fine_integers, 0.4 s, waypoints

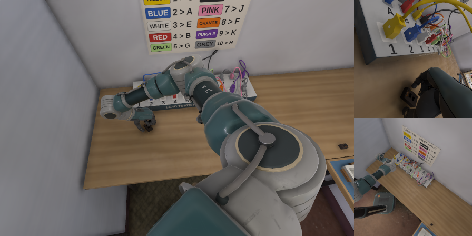R 475 -229 16, -29 5 -96, -11 -99 -1, 29, tips 15 16 124, 15 78 126, 6 43 74, -10 40 66, -21 39 60. Base. Head -45 57. Camera 104 -53 697, 38 -38 -84, -71 -71 0
47455,-22875,1605,-30724,1740,4601,2929,1493,1615,12411,1491,7756,12555,616,4332,7414,-957,4019,6616,-2089,3920,5995,0,0,0,-7826,10006

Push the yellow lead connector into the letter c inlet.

47438,-22879,1646,-30663,1673,4679,1953,1497,2309,12413,1497,6948,12558,601,4353,7386,-967,4041,6543,-2071,3920,6011,15,-91,-4,-7823,10006
